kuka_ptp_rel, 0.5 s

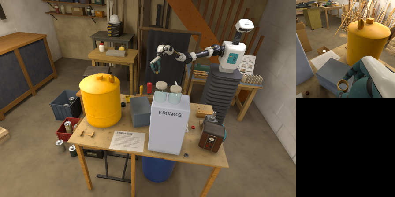R joints 62 57 50 45 -75 28, 520 -710 403, 44 33 -83, 60 -80 0, 13, tips 17 26 124, 15 65 126, 7 44 67, -10 41 60, -21 40 54. Torso joints 410. Base. Camera 1838 -522 1038, -80 -15 -57, -22 97 5

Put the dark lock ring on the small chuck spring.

PTP_REL {A1 -13.09, A2 4.68, A3 15.62, A4 6.60, A5 -0.50, A6 11.53}
GRIP(0.0)
SET_thumb({thumb_x -0.3, thumb_y 1.2, thumb_z -0.3})
SET_index({index_x 0.4, index_y -0.7, index_z -0.2})
SET_middle({middle_x 0.0, middle_y 0.5, middle_z -1.0})
SET_ring({ring_x -0.5, ring_y 0.4, ring_z -0.9})
SET_little({little_x -0.3, little_y 0.5, little_z -1.4})
